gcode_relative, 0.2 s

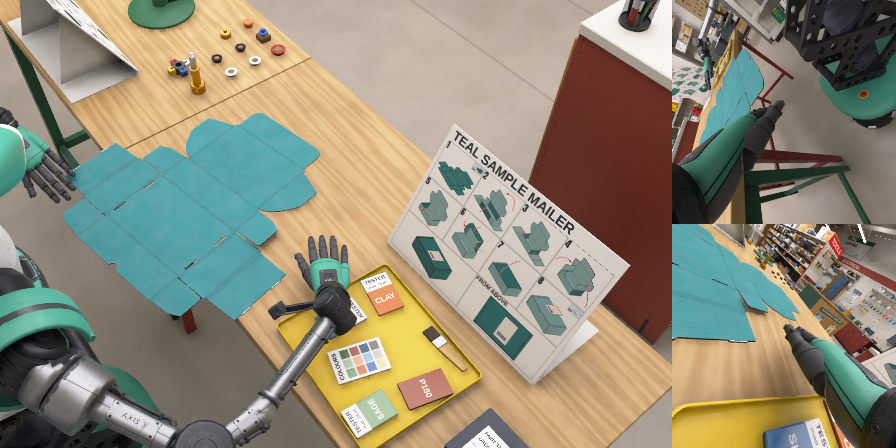R 589 -244 818, 14 24 -96, 52 80 28, 29, tips 55 104 74, 27 145 95, 4 150 106, -18 145 97, -40 121 88. L 270 412 797, 23 7 -97, -9 99 5, 28, tips 55 -104 74, 26 -141 100, 4 -153 102, -18 -145 98, -39 -121 88. Base. Camera 126 -884 2048, 38 48 -79, 79 -61 0

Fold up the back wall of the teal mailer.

T2 G91 G1 X26.8 Y2.6 Z0.5 A0.0 B0.0 C-2.6 S27.9
T2 M100 (ring) 0.1 -1.3 -1.7
